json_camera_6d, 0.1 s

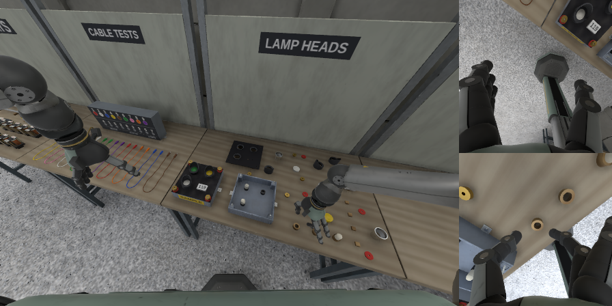R 340 297 700, 0 69 72, 51 62 -59, 44, tips 0 -32 145, 23 102 129, 0 30 147, -23 102 129. L -384 75 494, 0 69 72, 98 -14 12, 126, tips 0 76 145, 23 -74 147, 0 -74 147, -23 -74 147. Base. Camera 801, 0 -69 -73
{"right": {"position": [0.340, 0.297, 0.700], "rotation": [0.858, -0.370, 0.357, 0.514, 0.621, -0.592], "gripper": 0.044, "thumb": [0.000, -0.032, 0.145], "index": [0.023, 0.102, 0.129], "middle": [0.000, 0.030, 0.147], "ring": [-0.023, 0.102, 0.129]}, "left": {"position": [-0.384, 0.075, 0.494], "rotation": [-0.184, -0.708, 0.681, 0.983, -0.136, 0.125], "gripper": 0.126, "thumb": [0.000, 0.076, 0.145], "index": [0.023, -0.074, 0.147], "middle": [0.000, -0.074, 0.147], "ring": [-0.023, -0.074, 0.147]}, "base": [0.000, 0.000, 0.000]}

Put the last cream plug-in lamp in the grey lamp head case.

{"right": {"position": [0.379, 0.308, 0.690], "rotation": [0.928, -0.268, 0.260, 0.373, 0.671, -0.640], "gripper": 0.045, "thumb": [0.000, -0.032, 0.145], "index": [0.023, 0.102, 0.129], "middle": [0.000, 0.030, 0.147], "ring": [-0.023, 0.102, 0.130]}, "left": {"position": [-0.384, 0.075, 0.494], "rotation": [-0.184, -0.708, 0.681, 0.983, -0.136, 0.125], "gripper": 0.126, "thumb": [0.000, 0.076, 0.145], "index": [0.023, -0.074, 0.147], "middle": [0.000, -0.074, 0.147], "ring": [-0.023, -0.074, 0.147]}, "base": [0.000, 0.000, 0.000]}
